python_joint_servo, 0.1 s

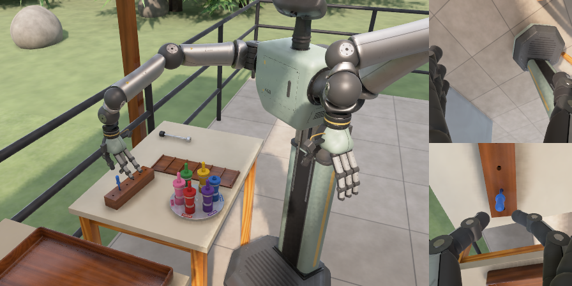R joints 98 18 -129 50 -65 28 7, 686 -266 156, 0 -1 -100, -50 87 0, 26, tips 0 -23 145, 23 101 130, 0 21 147, -23 97 134. L joints 15 137 -6 125 -70 43 -146, 336 448 437, 0 0 -100, 0 -100 0, 126, tips 0 76 145, 23 -74 147, 0 -74 147, -23 -74 147. Torso joints 791. Base. Camera 974 967 974, -44 -74 -50, -86 50 1
right.servo_j([1.702, 0.311, -2.252, 0.880, -1.131, 0.490, 0.117])
right.gripper.move(0.026)
right.move_thumb(0.000, -0.023, 0.145)
right.move_index(0.023, 0.101, 0.130)
right.move_middle(0.000, 0.021, 0.147)
right.move_ring(-0.023, 0.097, 0.134)
left.servo_j([0.266, 2.389, -0.109, 2.181, -1.221, 0.756, -2.552])
left.gripper.move(0.126)
left.move_thumb(0.000, 0.076, 0.145)
left.move_index(0.023, -0.074, 0.147)
left.move_middle(0.000, -0.074, 0.147)
left.move_ring(-0.023, -0.074, 0.147)
torso.move(0.791)
base.move(0.000, 0.000, 0.000)

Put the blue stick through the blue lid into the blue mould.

right.servo_j([1.679, 0.304, -2.239, 0.850, -1.134, 0.482, 0.101])
right.move_thumb(0.000, -0.022, 0.145)
right.move_index(0.023, 0.103, 0.130)
right.move_middle(0.000, 0.022, 0.147)
right.move_ring(-0.023, 0.102, 0.129)
left.servo_j([0.266, 2.390, -0.108, 2.180, -1.221, 0.758, -2.552])
